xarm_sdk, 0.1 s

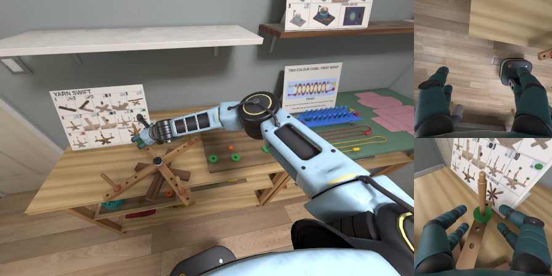R 646 106 130, 62 53 -58, 65 -76 1, 54, tips 19 -35 131, 19 35 131, -19 34 131, -19 -35 131. L 430 517 282, 0 0 -100, 0 -100 0, 112, tips 19 66 131, 19 -66 131, -19 -66 131, -19 66 131. Base. Head -19 46. Camera 130 -24 591, 65 -23 -73, -33 -94 0
right.set_servo_cartesian([645.9, 106.0, 129.6, 179.0, -54.6, 41.7])
right.set_gripper_position(410)
right.move_thumb(18.6, -35.0, 131.2)
right.move_index(18.6, 35.0, 131.2)
right.move_middle(-18.6, 34.4, 131.3)
right.move_ring(-18.6, -35.0, 131.0)
left.set_servo_cartesian([430.4, 516.7, 282.4, 179.9, 0.1, 0.0])
left.set_gripper_position(850)
left.move_thumb(18.6, 66.1, 131.0)
left.move_index(18.6, -66.1, 131.0)
left.move_middle(-18.6, -66.1, 131.0)
left.move_ring(-18.6, 66.1, 131.0)
base.move(0.0, 0.0, 0.0)
head.move(-19.4, 46.5)

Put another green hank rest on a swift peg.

right.set_servo_cartesian([616.7, 83.8, 150.7, 180.0, -53.5, 40.9])
right.set_gripper_position(408)
right.move_thumb(18.6, -35.2, 131.2)
right.move_index(18.6, 34.9, 131.2)
right.move_middle(-18.6, 34.2, 131.3)
right.move_ring(-18.6, -35.1, 131.0)
left.set_servo_cartesian([430.3, 516.9, 282.3, 180.0, 0.1, 0.0])
base.move(0.0, -0.1, 0.0)
